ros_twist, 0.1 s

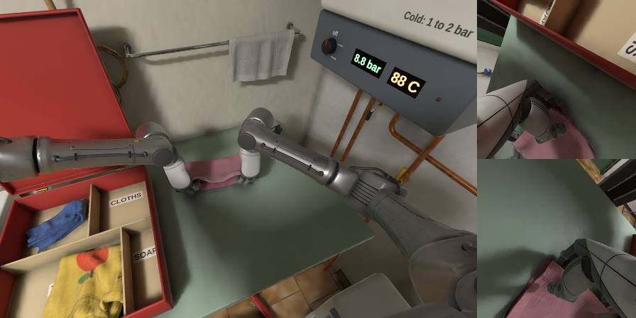R 651 -143 34, 57 20 -80, -82 8 -56, 18, tips 16 34 134, 24 69 134, 7 69 134, -11 67 131. L 649 57 34, 57 -30 -77, 82 15 55, 19, tips 16 -34 134, 24 -70 135, 7 -69 134, -11 -67 131. Base. Head -12 46. Camera 136 -16 646, 68 -14 -72, -20 -98 0

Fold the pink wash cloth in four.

right_twist: {linear: {x: -0.059, y: -0.001, z: 0.007}, angular: {x: 0.00, y: 0.00, z: 0.00}}
right_gripper: {position: 0.021}
right_thumb: {thumb_x: 0.000, thumb_y: 0.000, thumb_z: 0.000}
right_index: {index_x: 0.007, index_y: -0.016, index_z: 0.000}
right_middle: {middle_x: 0.000, middle_y: 0.000, middle_z: 0.000}
right_ring: {ring_x: 0.000, ring_y: 0.000, ring_z: 0.000}
left_twist: {linear: {x: -0.066, y: -0.003, z: -0.003}, angular: {x: 0.00, y: 0.00, z: 0.00}}
left_gripper: {position: 0.021}
left_thumb: {thumb_x: 0.000, thumb_y: 0.000, thumb_z: 0.000}
left_index: {index_x: 0.000, index_y: 0.000, index_z: 0.000}
left_middle: {middle_x: 0.000, middle_y: 0.000, middle_z: 0.000}
left_ring: {ring_x: 0.000, ring_y: 0.000, ring_z: 0.000}
cmd_vel: {linear: {x: 0.000, y: 0.000}, angular: {z: 0.00}}
head: {pan: 0.00, tilt: 0.00}
